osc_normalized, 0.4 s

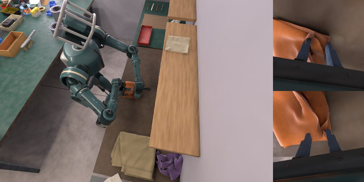R 321 -59 809, 20 19 -96, 0 -98 -19, 36. L 438 -63 808, -5 18 -98, 0 -98 -18, 36. Base. Camera 535 -707 1929, -9 52 -85, 99 17 0

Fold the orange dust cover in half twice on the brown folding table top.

[-0.002, -0.038, 0.015, -0.142, 0.006, 0.001, 0.16, 0.005, -0.043, 0.019, -0.137, -0.007, 0.004, 0.35, 0.000, 0.000, 0.000]
